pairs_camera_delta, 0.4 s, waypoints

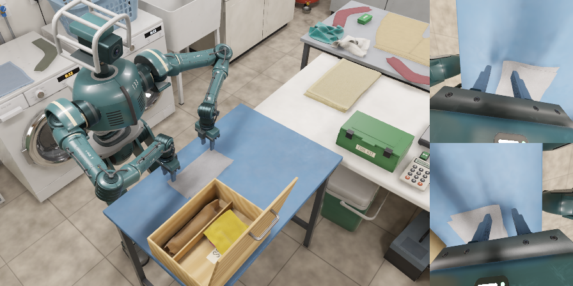R -195 139 1612, 1 68 74, -72 -50 48, 44. L -33 8 1733, 1 68 73, 73 49 -47, 44. Base. Camera 2084, -4 -70 -72

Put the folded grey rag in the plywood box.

R: position x=-1 y=-6 z=-7 rotation rx=+0.0 ry=+0.3 rz=+0.7 | L: position x=-1 y=-7 z=-6 rotation rx=+0.1 ry=+0.4 rz=+0.5
